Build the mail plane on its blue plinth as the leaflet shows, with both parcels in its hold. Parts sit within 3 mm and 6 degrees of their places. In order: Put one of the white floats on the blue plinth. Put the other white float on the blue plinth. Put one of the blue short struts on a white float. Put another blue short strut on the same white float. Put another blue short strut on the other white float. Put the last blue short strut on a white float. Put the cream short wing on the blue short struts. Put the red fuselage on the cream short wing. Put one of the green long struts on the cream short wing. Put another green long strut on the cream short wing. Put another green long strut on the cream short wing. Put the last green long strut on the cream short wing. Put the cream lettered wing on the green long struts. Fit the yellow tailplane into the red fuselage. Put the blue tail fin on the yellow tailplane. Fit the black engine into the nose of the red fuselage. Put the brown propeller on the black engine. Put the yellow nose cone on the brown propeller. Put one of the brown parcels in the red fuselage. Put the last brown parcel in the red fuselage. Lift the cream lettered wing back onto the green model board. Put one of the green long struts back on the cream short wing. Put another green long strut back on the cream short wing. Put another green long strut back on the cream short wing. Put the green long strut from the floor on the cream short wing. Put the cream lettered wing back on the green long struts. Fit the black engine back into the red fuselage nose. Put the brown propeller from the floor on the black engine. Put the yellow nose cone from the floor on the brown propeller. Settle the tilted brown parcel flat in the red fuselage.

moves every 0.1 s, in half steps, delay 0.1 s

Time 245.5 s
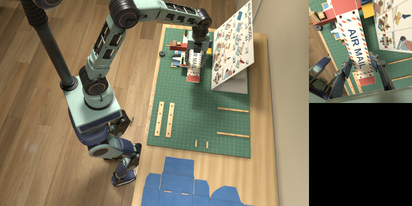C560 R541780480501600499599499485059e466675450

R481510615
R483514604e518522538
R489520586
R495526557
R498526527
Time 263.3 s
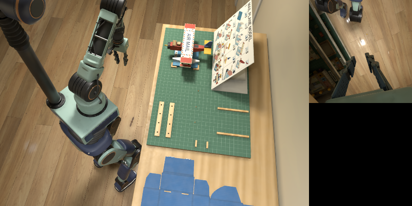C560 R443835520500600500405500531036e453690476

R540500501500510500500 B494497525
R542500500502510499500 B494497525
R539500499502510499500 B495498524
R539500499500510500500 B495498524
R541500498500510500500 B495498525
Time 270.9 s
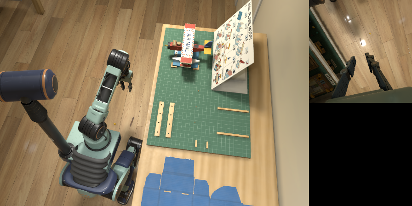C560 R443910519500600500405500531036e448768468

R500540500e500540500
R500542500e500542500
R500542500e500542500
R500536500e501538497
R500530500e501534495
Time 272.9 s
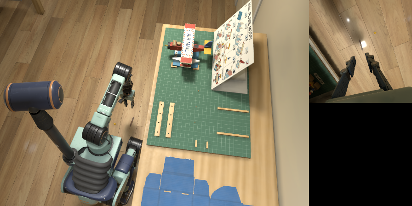C560 R443970520500600499405500531036e447816486

R498628501e493618523
R498626501e492618514
R499618503e491618505
R499612503e492612495
R498602504e490602487
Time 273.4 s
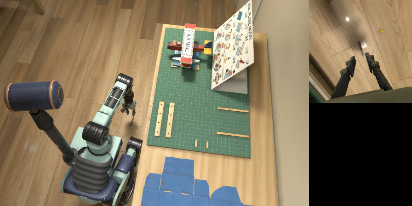C560 R443999521500600499405500531036e445856490

R498590501e490594483
R498574501e493580481
R501558502
R500532504
R500510500
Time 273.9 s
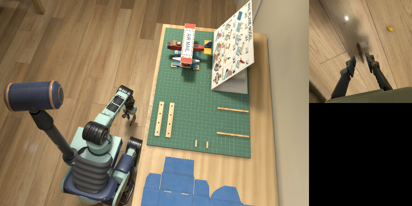C560 R442999521500600500405500531036e444876485

R500500500
hold
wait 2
R498500501
hold
hold
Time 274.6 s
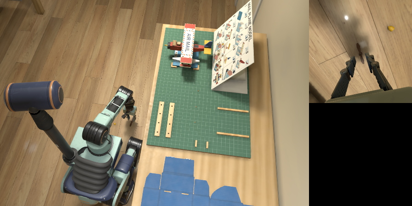C560 R442999521500600500405500531036e443875486

R499500498
hold
hold
R500502500
R500506500
R500508500500498500500
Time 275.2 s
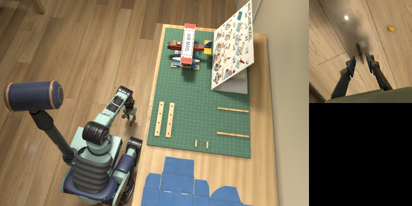C560 R442999521500600500405500531036e443876485

R500508500
R500508500
R500510500
R500510500
R500508500
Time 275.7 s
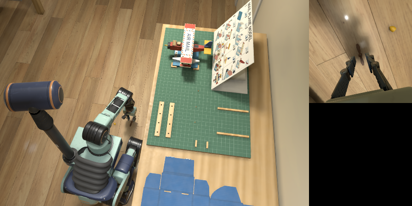C560 R442999521500600500405500530036e443879484

R500508500
R500510500
R500512500
R500512500
R500512500
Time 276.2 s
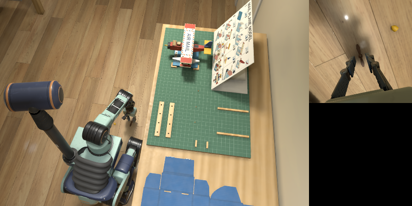C560 R442999521500600500405500530036e442883483

R501510502
R499510498
R500508500
R500506500
R500506500
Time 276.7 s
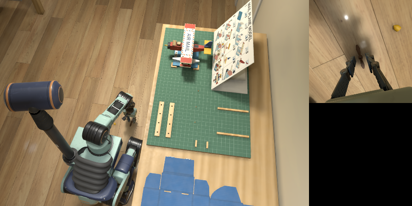C560 R442999521500600500405500530036e442886481

R500506500
R500506500
R500506500
R500506500
hold
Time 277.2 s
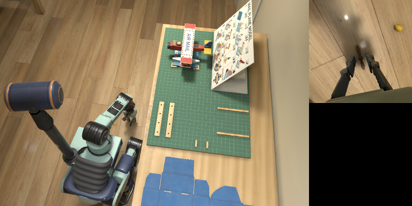C560 R442999521500600500405500530036e441888480

R500500500
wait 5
R501500502500500500474
hold
hold
hold
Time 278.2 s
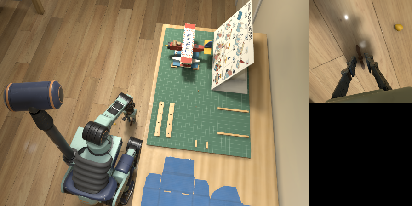C560 R442999521500600500405500530026e441888481

hold
hold
R500494500
R500482500500500500490
R498464501
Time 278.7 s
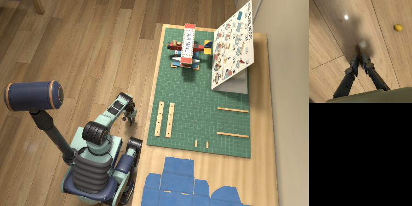C560 R442999521500600501405500530015e442885482

R500444500
R503426501
R503410501
R503398501
R504386502
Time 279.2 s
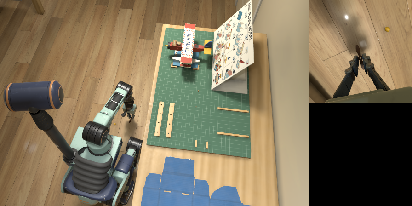C560 R442999521501600501405500530015e443867489

R503378501497498499500
R504370500
R504368502
R504364502e521378473
R504360502
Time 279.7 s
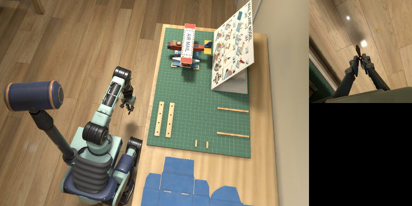C560 R444980521501600501404501529015e444832491

R504364502
R504366502
R505372501
R504380502
R502388503
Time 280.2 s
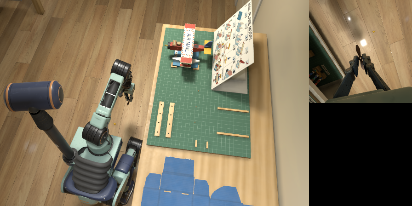C560 R445943521501600501404501530015e447800478

R502402503
R504416502e508454455
R504436502
R502468503
hold
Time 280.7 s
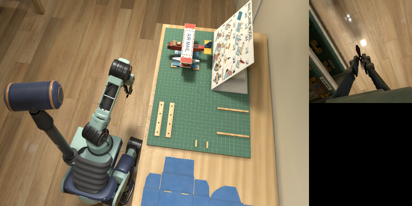C560 R446921522501600500404501530015e448784465

hold
hold
R500500500
R500496500
R500488500e501488497
R500480500e500478500
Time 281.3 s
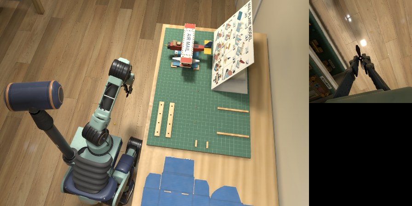C560 R445920522501600500404501529015e448784465

R500474500e501472502
R500470500e501468502
R500462500e500460500
R500456500e499456498
R500450500e500452496
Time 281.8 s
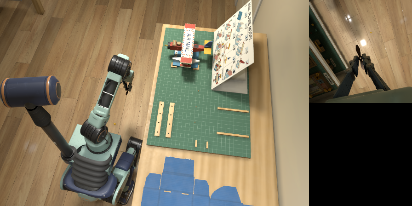C560 R445909522501600500404501529015e448773464

R500448500e499452494
R500454500e500456496
R500460500e502460499
R500462500e501460502
R500462500e500460500
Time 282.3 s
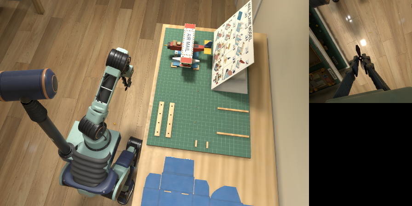C560 R445896522501600500404501529015e448761464

R500464500e500462500
R500460500e499460498
R500460500e500460500
R500460500e500460500
R500462500e500460500
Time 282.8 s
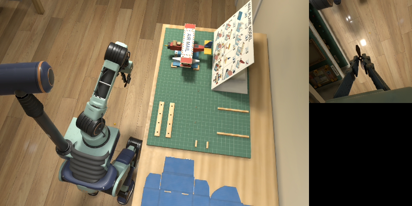C560 R445887522501600500404501529015e448752464

R500462500e500460500
R500464500e500462500
R501462502e500460500
R501462502e500460500
R500458500e501458497
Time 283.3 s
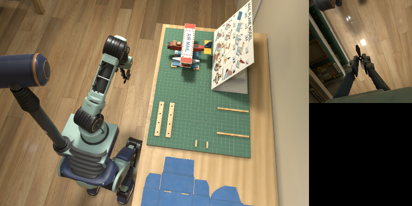C560 R445876522501600500404501529015e448741464

R499458498e501458497
R500460500e500460500
R500464500e501462502
R500460500e500458500
R500456500e499456498
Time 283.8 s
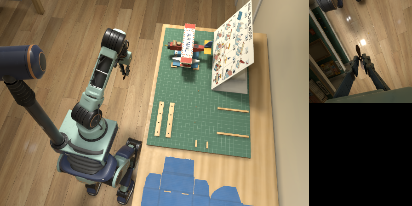C560 R445863522501600500404501529015e448728464

R500460500e500460500
R500460500e502460499
R500464500e500462500
R500460500e500460500
R500462500e500460500
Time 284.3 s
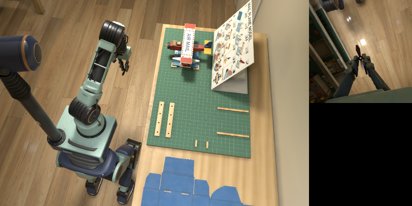C560 R445852522501600500404501529015e448717464

R500458500e500458500
R500458500e500458500
R500458500e500458500
R500460500e500460500
R500462500e500460500
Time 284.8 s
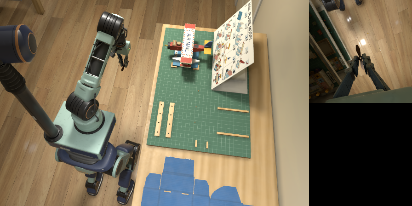C560 R445842522501600500404501529015e448708464

R500462500e500460500
R500462500e500460500
R500466500e501462502
R500474500e501468506
R501480502e502476503
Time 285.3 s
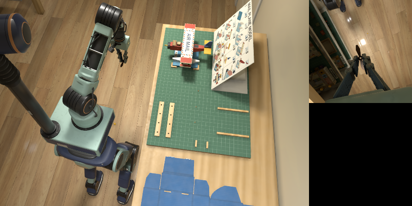C560 R445832522501600500404501530015e448697464

R500488500e500486500
R499494498
hold
hold
hold
R511486503499500491500
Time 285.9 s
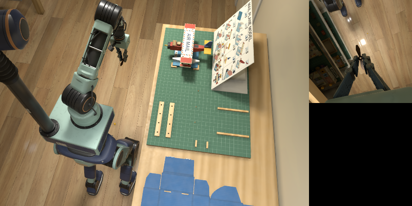C560 R445830522501600500404501529015e448694465

R525474503496498479500
R543470505492496460500
R557470505489494443500
R566466509488494430500
R573460509488494426500
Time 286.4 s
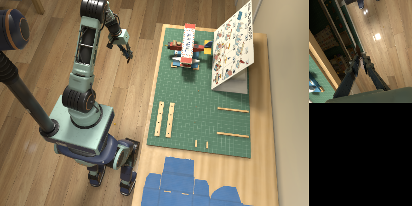C560 R456823523534594494409534525015e434691468

R574458511485494425500e412544551
R574456511485494425500
R571456509485496425500
R564454506485496425500
R562456502483496426500
